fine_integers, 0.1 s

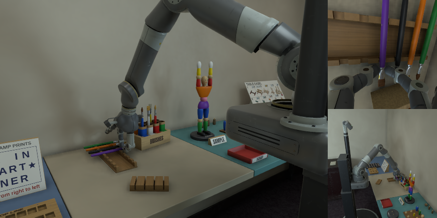R 636 298 33, 29 4 -96, 95 13 30, 9, tips 0 -18 176, 30 123 158, 0 14 178, -30 123 158. Base. Camera -312 593 403, 87 -45 -20, -46 -89 0
63636,29842,3289,19269,22026,3344,938,0,-1823,17582,3034,12332,15830,0,1445,17790,-3034,12350,15805,0,0,0

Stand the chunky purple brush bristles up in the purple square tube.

63632,29816,3306,19269,22025,3343,0,0,-1442,17505,3034,12064,16091,0,1234,17672,-3034,11959,16189,-4,1,4
